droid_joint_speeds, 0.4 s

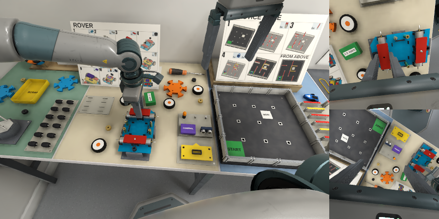R joints 125 59 -97 126 -62 98 -112, 433 -294 326, 0 0 -100, 0 100 0, 128. L joints 99 12 -108 107 -87 72 -16, 509 -27 80, 0 0 -100, -94 34 0, 31. Torso joints 656. Base. Camera 127 -22 588, 57 -16 -80, -27 -96 0

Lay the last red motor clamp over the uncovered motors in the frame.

[0.00, 0.00, 0.00, 0.00, 0.00, 0.00, 0.00, 0.00, -0.03, -0.01, -0.02, -0.01, -0.03, -0.02, 0.01, 1.00, 0.000, 0.000, 0.000, 0.000]
